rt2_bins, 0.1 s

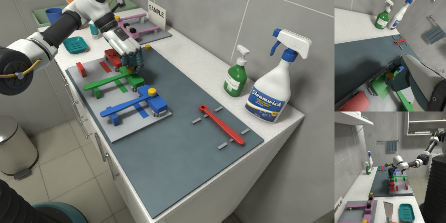R 569 -306 78, 0 0 -100, -15 -99 0, 13, tips 16 33 123, 23 59 124, 6 64 125, -10 43 56, -22 41 51. Base. Camera 43 -618 485, 66 22 -71, 35 -93 4

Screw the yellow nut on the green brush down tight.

0 128 128 128 128 128 108 254 128 128 128 128 128 128 128 128 128 128 128 128 128 128 128 128 128 128
